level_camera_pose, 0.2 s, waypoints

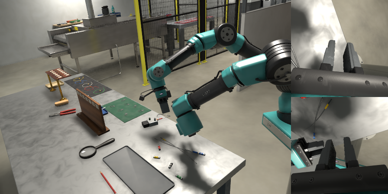R 41 552 1000, 18 90 -40, -3 41 91, 20. L 130 594 897, 5 59 81, 95 -28 14, 20. Camera 673, -5 42 91, 99 11 0
R510638500518590460497541591020 L533648474505559581595472514020

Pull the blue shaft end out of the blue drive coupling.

R519634492512579440511559580020 L535649471511569572599489496020
